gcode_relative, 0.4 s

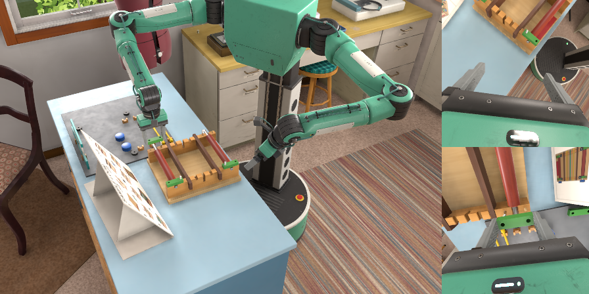R 588 -207 134, 0 0 -100, 85 -53 0, 63. L 562 245 237, -2 -53 -85, -100 4 1, 110. Base. Camera 1602 760 1267, -64 -41 -65, -54 84 0

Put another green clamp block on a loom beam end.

T1 G91 G1 X-0.4 Y0.4 Z-8.5 A-0.4 B0.3 C0.0 S52.8
